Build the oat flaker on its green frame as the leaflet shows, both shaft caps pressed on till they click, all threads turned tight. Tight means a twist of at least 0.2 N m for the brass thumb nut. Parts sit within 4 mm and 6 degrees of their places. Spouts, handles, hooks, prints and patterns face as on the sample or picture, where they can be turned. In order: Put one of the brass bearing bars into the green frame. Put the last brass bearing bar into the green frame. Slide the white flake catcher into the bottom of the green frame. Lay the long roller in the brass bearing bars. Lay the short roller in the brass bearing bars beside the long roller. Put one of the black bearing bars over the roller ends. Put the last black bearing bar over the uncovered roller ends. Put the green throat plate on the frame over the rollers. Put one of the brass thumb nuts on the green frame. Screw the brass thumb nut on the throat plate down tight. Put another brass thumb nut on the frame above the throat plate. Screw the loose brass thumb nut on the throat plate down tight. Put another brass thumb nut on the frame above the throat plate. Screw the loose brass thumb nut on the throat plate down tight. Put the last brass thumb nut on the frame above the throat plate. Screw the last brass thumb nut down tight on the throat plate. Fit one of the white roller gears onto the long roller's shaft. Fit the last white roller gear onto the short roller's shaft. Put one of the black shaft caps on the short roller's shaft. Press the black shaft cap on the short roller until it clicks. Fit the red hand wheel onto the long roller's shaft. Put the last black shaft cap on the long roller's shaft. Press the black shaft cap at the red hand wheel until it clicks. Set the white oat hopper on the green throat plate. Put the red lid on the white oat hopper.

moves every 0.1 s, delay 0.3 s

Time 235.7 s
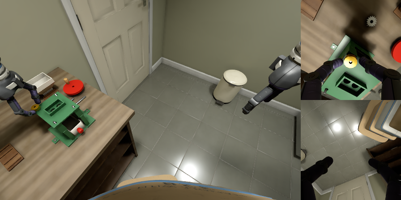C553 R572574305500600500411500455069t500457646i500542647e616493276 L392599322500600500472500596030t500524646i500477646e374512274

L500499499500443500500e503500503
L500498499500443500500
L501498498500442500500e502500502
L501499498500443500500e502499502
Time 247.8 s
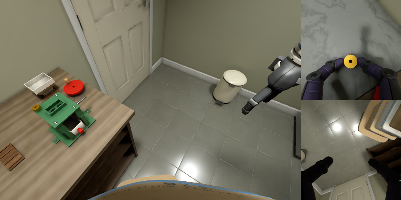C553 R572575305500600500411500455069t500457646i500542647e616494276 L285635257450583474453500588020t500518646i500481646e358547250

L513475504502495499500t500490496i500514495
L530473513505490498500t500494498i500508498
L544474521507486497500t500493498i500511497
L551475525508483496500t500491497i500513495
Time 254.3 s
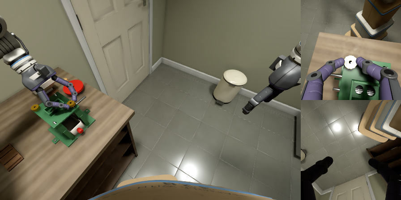C553 R572574304500600500411500455069t500457646i500542647e616493275 L425596324551583475460497408019t500518646i500482646e387520287

L500504498
L500505498t500493497i500511496
L499506498t500491497i500514495
Lt500490496i500517494
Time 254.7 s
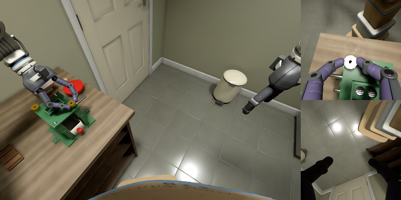C553 R572574305500600500411500455069t500457646i500542647e616493276 L425596324552582476460499408019t500517646i500482646e385521286

L499504498t500489496i500519493
Lt500488495i500521492
Lt500487495i500522491
hold
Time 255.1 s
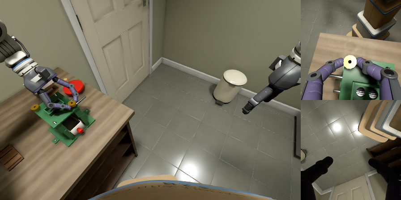C553 R572574305500600500411500455069t500457646i500542647e616493276 L425597324552582476460499408018t500517645i500481646e385522287

L499499498
L499495498
L499493498
L500491498t500489496i500518493
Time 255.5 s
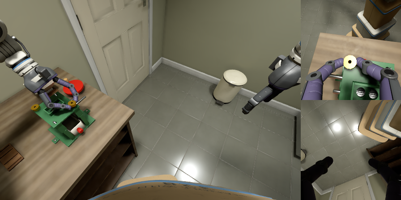C553 R572574305500600500411500455069t500457646i500542647e616493276 L425597324552582476460499408018t500516645i500482646e385522287

L500493497t500493498i500511497
Lt500495499i500509498
Lt500494498
Li500509497
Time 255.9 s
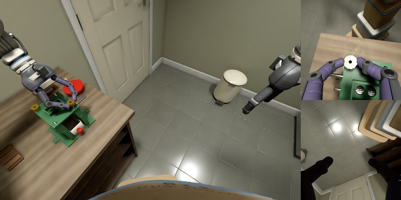C553 R572574305500600500411500455069t500457646i500542647e616493275 L425595324552582476460499408019t500517645i500482646e385520286

hold
L500500498501500498500
L500502498502500496500
L499503498
L499503498501500498500
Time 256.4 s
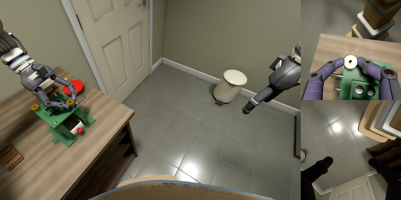C553 R572574305500600500411500455069t500457646i500542647e616493276 L425595324552582476460499408020t500518646i500482646e385520286

L500503498
L501503498
L501502498
L500502498
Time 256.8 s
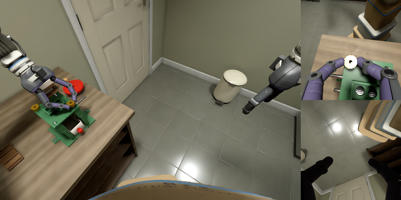C553 R572574305500600500411500455069t500457646i500542647e616493276 L425596324555580478460502408020t500518646i500482646e383522285

L500503498
L500503498
L501501499
L501500499
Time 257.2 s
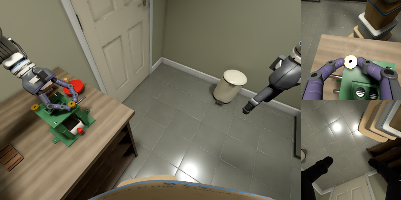C553 R572574305500600500411500455069t500457646i500542647e616493276 L425597324555580478460502408019t500518646i500482646e383523285

Lt500491497i500509497
Lt500489496i500511496
Lt500487495i500515495
L501496498t500485494i500517493
L501492498t500484494i500519493
L501489499t500487495i500516494
